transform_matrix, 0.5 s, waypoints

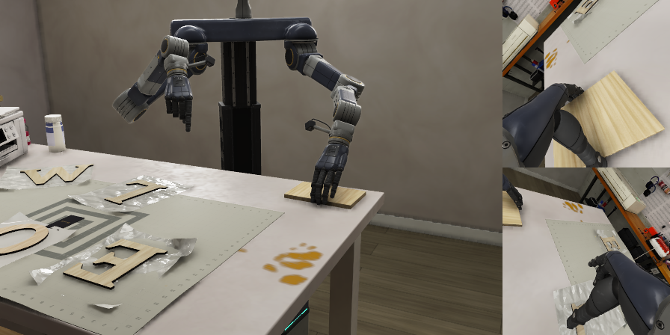R 530 -264 192, 0 0 -100, 100 0 0, 72, tips 15 -12 123, 16 105 124, 6 43 74, -10 40 66, -22 39 60. L 711 100 10, 0 0 -100, -76 65 0, 96, tips 15 23 118, 22 -114 120, 5 -114 122, -12 -114 118, -28 -104 103. Camera 2027 -352 499, -94 17 -29, 19 98 -2
right matrix: 0.000 1.000 -0.002 0.530 1.000 0.000 0.001 -0.264 0.001 -0.002 -1.000 0.192; gripper: 0.072; thumb: 0.015 -0.012 0.123; index: 0.016 0.105 0.124; middle: 0.006 0.043 0.074; ring: -0.010 0.040 0.066; little: -0.022 0.039 0.060
left matrix: -0.654 -0.757 0.001 0.711 -0.757 0.654 -0.001 0.100 0.000 -0.002 -1.000 0.010; gripper: 0.096; thumb: 0.015 0.023 0.118; index: 0.022 -0.114 0.120; middle: 0.005 -0.114 0.122; ring: -0.012 -0.114 0.118; little: -0.028 -0.104 0.103

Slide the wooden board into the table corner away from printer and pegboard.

right matrix: 0.001 1.000 -0.001 0.531 1.000 -0.001 0.000 -0.264 0.000 -0.001 -1.000 0.192; index: 0.016 0.106 0.124; middle: 0.006 0.043 0.075; little: -0.021 0.039 0.060
left matrix: -0.624 -0.782 0.000 0.714 -0.782 0.624 -0.001 0.106 0.001 -0.001 -1.000 0.008; thumb: 0.014 0.006 0.123; index: 0.021 -0.099 0.125; middle: 0.004 -0.106 0.123; ring: -0.012 -0.108 0.119
